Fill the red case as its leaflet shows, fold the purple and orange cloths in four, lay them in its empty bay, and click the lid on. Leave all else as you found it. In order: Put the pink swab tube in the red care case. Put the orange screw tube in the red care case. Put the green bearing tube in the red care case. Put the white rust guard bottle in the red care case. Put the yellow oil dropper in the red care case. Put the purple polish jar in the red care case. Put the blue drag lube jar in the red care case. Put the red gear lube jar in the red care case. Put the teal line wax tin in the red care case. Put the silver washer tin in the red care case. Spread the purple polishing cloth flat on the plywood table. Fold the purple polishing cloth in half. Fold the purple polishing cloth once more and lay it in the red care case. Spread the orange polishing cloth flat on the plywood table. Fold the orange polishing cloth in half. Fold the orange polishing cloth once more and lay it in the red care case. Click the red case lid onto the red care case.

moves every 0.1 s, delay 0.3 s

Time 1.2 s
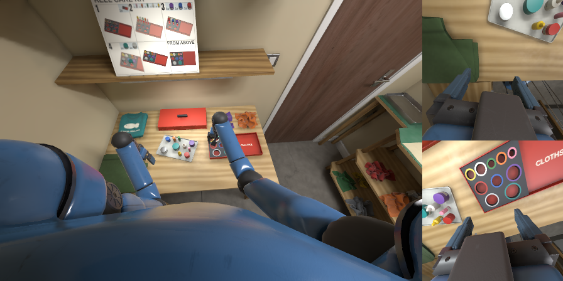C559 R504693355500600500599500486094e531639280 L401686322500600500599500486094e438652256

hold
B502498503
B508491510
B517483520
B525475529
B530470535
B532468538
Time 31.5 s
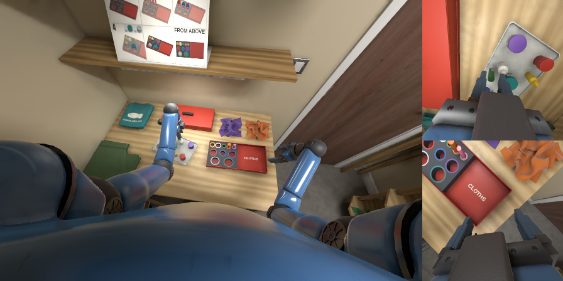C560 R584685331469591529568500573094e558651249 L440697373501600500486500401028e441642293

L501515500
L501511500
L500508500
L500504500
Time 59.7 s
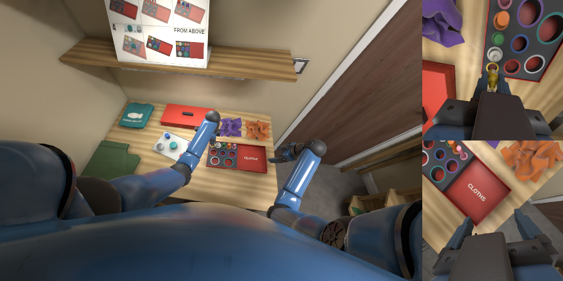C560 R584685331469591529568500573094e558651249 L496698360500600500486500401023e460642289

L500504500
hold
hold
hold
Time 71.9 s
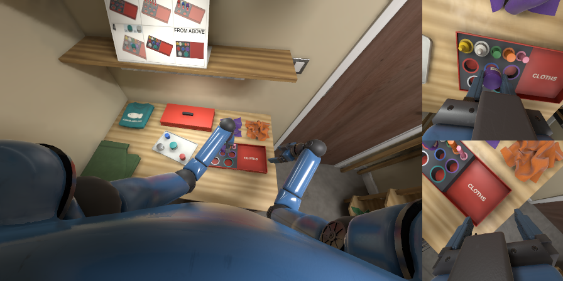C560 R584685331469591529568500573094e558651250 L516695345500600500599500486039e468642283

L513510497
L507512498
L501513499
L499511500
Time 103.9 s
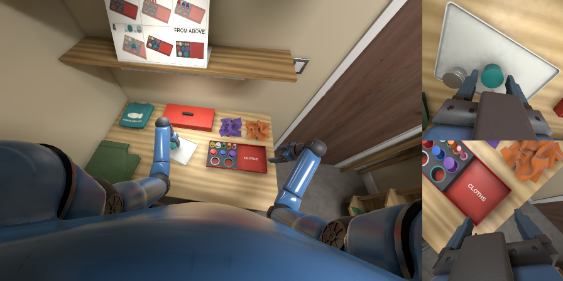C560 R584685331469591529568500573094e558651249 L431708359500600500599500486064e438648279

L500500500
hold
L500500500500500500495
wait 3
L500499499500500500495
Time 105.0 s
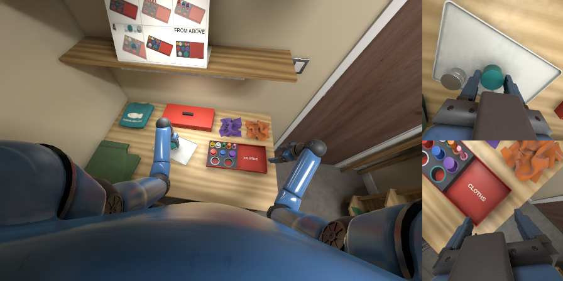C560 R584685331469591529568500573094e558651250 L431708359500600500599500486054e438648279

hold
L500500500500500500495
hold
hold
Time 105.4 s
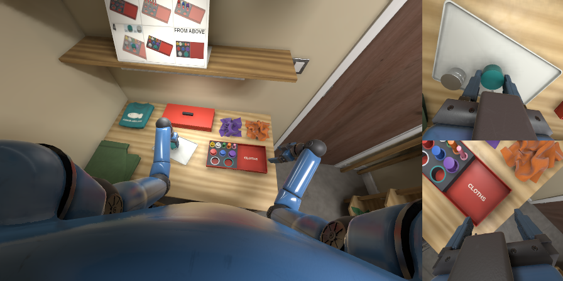C559 R584685331469591529568500573094e558651250 L431708359500600500599500486049e438648279

L500494500
L500486500
L500477500
L503472499
L516476494
L531485489
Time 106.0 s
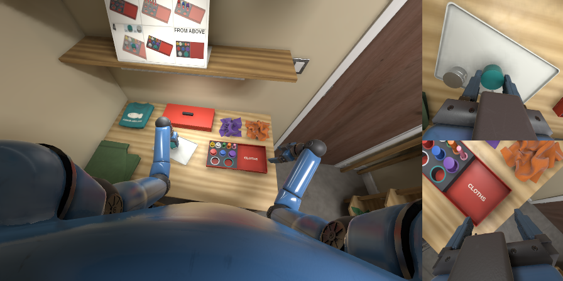C560 R584685331469591529568500573094e558651249 L431704359500600500599500486049e438648279

L540494487
L543498486
L543500485
L543500486
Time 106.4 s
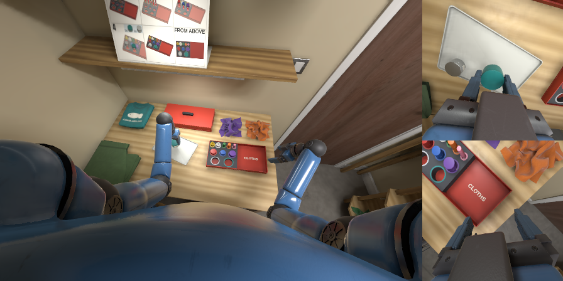C560 R584685331469591529568500573094e558651249 L440696356499600500599501486049e442649276

L543500486
L543500486
L543499486500500499500
L543499486
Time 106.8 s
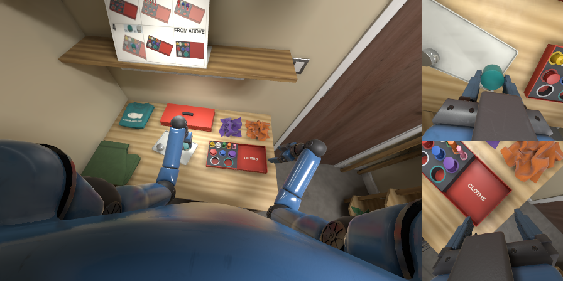C559 R584685331469591529568500573094e558651250 L459696350499600500599501486049e446650271

L543500486
L543500486
L543500486
L543499486
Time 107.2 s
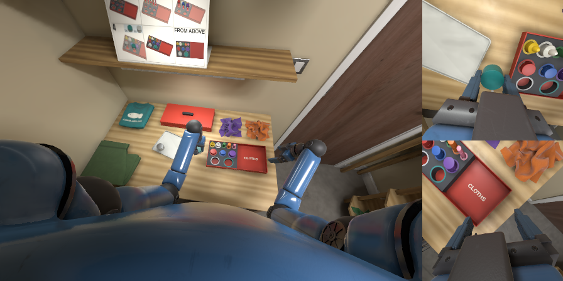C559 R584685331469591529568500573094e558651250 L478696343499600500599501486049e450650270

L541499487
L538500487
L535500488
L532499489
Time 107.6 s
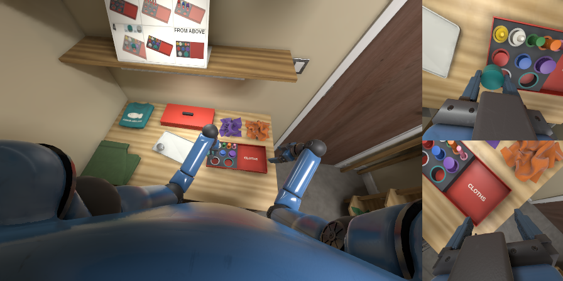C560 R584685331469591529568500573094e558651250 L497696337500600500599500486049e455649271

L529499491
L526500492
L522504493
L517507494
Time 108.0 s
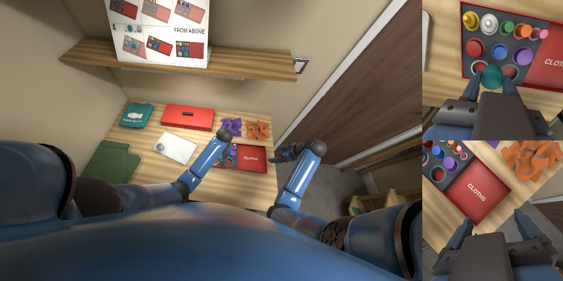C559 R584685331469591529568500573094e558651250 L512696332500600500599500486049e461648272

L509511496
L503512499
L500510500
L500508500
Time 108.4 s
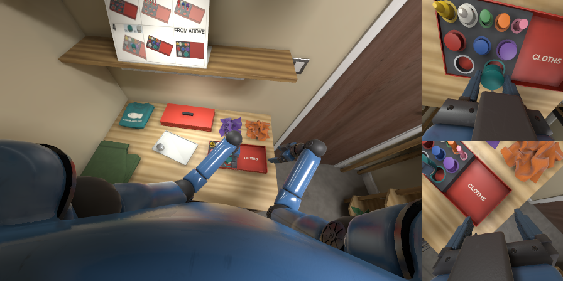C560 R584685331469591529568500573094e558651250 L520698329500600500599500486049e464647273

hold
L500501500
hold
hold
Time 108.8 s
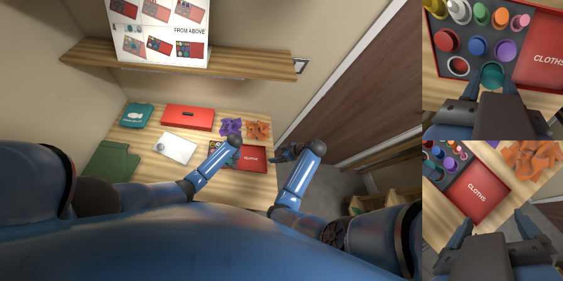C560 R584685331469591529568500573094e558651249 L521703329500600500599500486049e464647273

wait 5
L499500499
L499501499
L499502499
L500502499
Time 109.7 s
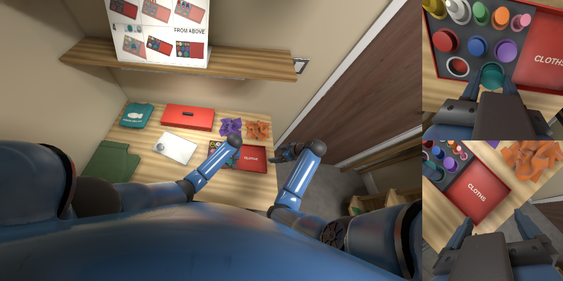C560 R584685331469591529568500573094e558651250 L521703329500600500599500486049e464647272

L500503500
L500504500
L500505500
L500505500
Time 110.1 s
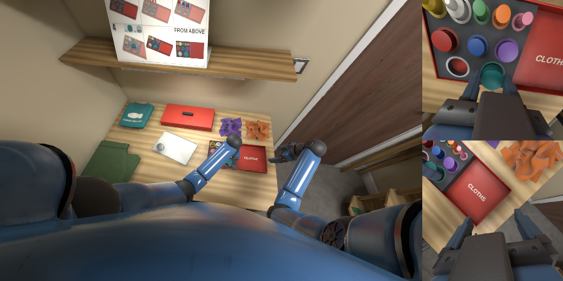C559 R584685331469591529568500573094e558651250 L521704329500600500599500486049e464647272

L500505500
L500505500
L500505500
L500504500
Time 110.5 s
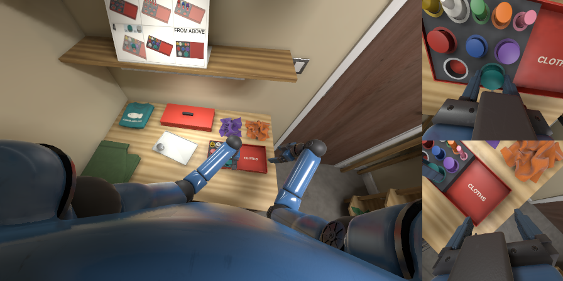C560 R584685331469591529568500573094e558651250 L521706329500600500599500486049e464647272

hold
L500501499
hold
L499500500
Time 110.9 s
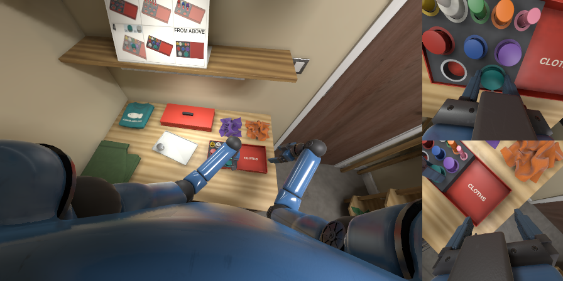C560 R584685331469591529568500573094e558651249 L521708329500600500599500486049e464647272

hold
hold
L500499500500500500510
L500499500500500500507
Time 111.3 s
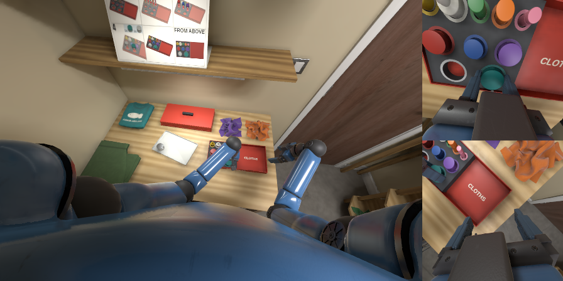C559 R584685331469591529568500573094e558651250 L520708329500600500599500486049e464647272

hold
L500500499
hold
hold
hold
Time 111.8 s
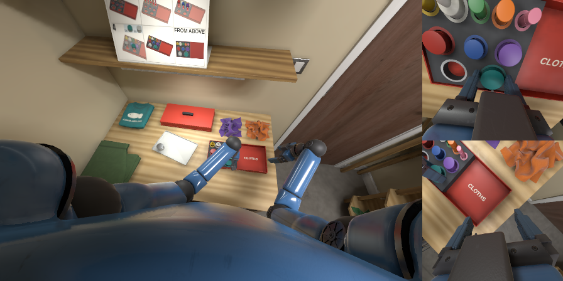C559 R584685331469591529568500573094e558651250 L520708329500600500599500486056e464647272

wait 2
L500493500
L499485500
L496478501
L491475502
L477482506
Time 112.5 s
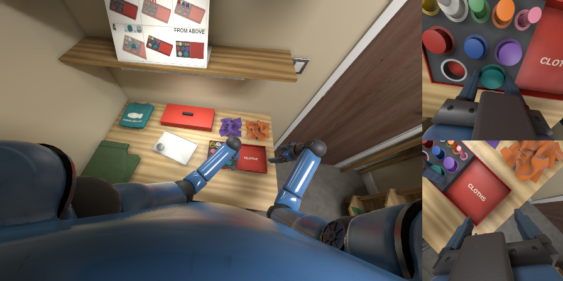C560 R584685331469591529568500573094e558651249 L520706329500600500599500486056e464647272

L462493509
L455499511
L454500511
L455501511
